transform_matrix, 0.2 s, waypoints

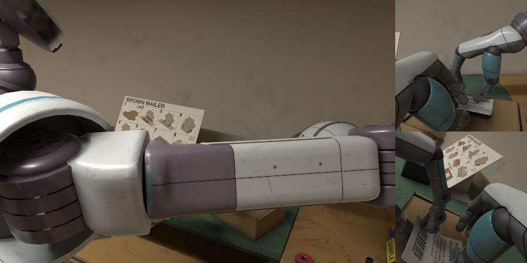R 760 -151 943, 8 26 -96, 29 92 27, 31, tips 21 32 153, 30 84 155, 6 84 155. L 679 -152 950, 59 -32 -74, -78 -46 -42, 11, tips 21 -43 153, 30 -73 154, 6 -75 154. Base. Camera -109 -595 1470, 74 58 -34, 62 -78 3
right matrix: -0.955 0.285 0.081 0.760 0.297 0.919 0.258 -0.151 -0.001 0.271 -0.963 0.943; gripper: 0.031; thumb: 0.021 0.032 0.153; index: 0.030 0.084 0.155; middle: 0.006 0.084 0.155
left matrix: 0.210 -0.782 0.587 0.679 -0.827 -0.462 -0.320 -0.152 0.522 -0.418 -0.743 0.950; gripper: 0.011; thumb: 0.021 -0.043 0.153; index: 0.030 -0.073 0.154; middle: 0.006 -0.075 0.154
base: 0.000 0.000 0.000

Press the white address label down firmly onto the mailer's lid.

right matrix: -0.956 0.282 0.083 0.761 0.294 0.918 0.266 -0.152 -0.001 0.278 -0.960 0.932; gripper: 0.042; thumb: 0.018 0.022 0.154; middle: 0.006 0.083 0.155
left matrix: 0.211 -0.783 0.586 0.670 -0.827 -0.462 -0.320 -0.150 0.521 -0.417 -0.745 0.951; gripper: 0.012; thumb: 0.022 -0.043 0.153; index: 0.030 -0.074 0.154
